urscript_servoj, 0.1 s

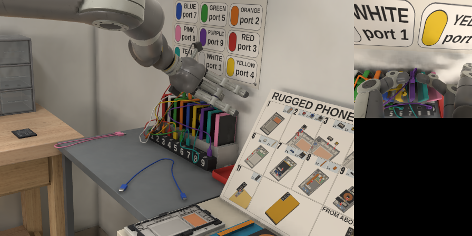R joints 68 89 72 103 43 -63 14, 779 -252 193, 76 -32 -56, -37 -93 3, 15, tips 0 -20 158, 30 121 160, 0 18 160, -30 125 157. Torso joints 912. Base. Camera -263 -810 473, 80 53 -29, 56 -83 4
servoj([1.1866, 1.5505, 1.2480, 1.7945, 0.7545, -1.0979, 0.2401])
rq_move(230)
set_thumb([0.000, -0.020, 0.158])
set_index([0.030, 0.121, 0.160])
set_middle([0.000, 0.018, 0.160])
set_ring([-0.030, 0.125, 0.157])
set_torso([0.912])
set_base([0.000, 0.000, 0.0000])

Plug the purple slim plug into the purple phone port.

servoj([1.1848, 1.5590, 1.2469, 1.7900, 0.7497, -1.0997, 0.2395])
rq_move(229)
set_index([0.030, 0.125, 0.157])
set_ring([-0.030, 0.124, 0.158])
set_torso([0.916])
set_base([0.000, 0.000, -0.0002])
